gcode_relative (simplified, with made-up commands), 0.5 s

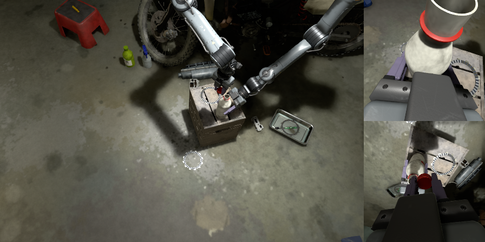R 423 -119 539, 0 -1 -100, -32 -95 0, 33. L 419 -82 380, 63 -53 -57, -64 -77 0, 69. Base. Camera 1149 5 1613, -40 -19 -90, -42 91 0

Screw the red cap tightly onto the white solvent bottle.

T1 G91 G1 X-3.8 Y36.3 Z-6.1 A0.0 B0.0 C0.0 S0.0
T2 G91 G1 X0.0 Y0.0 Z0.0 A0.0 B0.0 C0.0 S60.7
